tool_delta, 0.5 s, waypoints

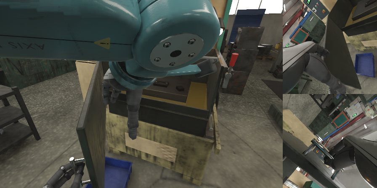R -181 371 260, 37 -9 93, -93 1 37, 0, tips 15 44 123, 21 51 125, 5 46 123. L -46 174 247, -14 99 9, 51 15 -85, 96, tips 15 12 123, 21 -106 124, 4 -106 125. Head -22 27. Camera 1303, 0 45 89, 100 0 0

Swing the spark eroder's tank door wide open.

R500499499499500500500t500498500i500503500m500503500 L500505536
